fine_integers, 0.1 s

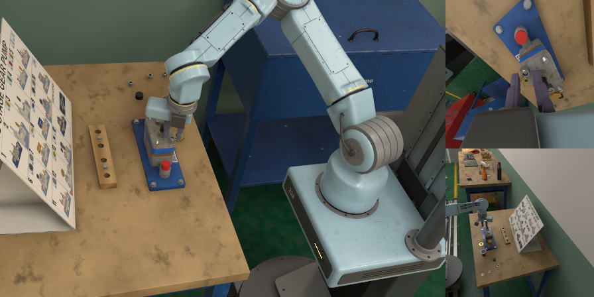R 478 -165 112, 0 -1 -100, 93 -37 0, 19. Camera 821 788 1071, -32 -65 -69, -94 28 17
47846,-16464,11198,25958,17617,-105,1900

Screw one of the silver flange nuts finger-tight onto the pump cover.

47760,-16857,11198,21818,22525,-88,1900
